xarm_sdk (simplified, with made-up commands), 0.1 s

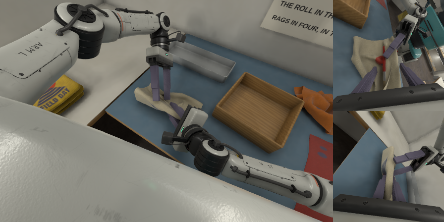R 416 118 49, 64 58 -50, 69 -15 71, 20. L 442 168 63, -71 -32 -63, -69 16 70, 84. Base. Head 22 58. Camera 134 26 509, 49 20 -85, 37 -93 0
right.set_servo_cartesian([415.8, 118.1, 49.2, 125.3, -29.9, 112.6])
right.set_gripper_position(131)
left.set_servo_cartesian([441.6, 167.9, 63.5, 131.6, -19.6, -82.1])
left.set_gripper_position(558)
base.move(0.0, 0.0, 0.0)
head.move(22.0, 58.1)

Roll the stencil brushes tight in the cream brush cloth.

right.set_servo_cartesian([415.8, 118.0, 49.4, 125.3, -30.0, 112.6])
right.set_gripper_position(93)
left.set_servo_cartesian([433.6, 164.8, 58.1, 131.7, -19.6, -82.0])
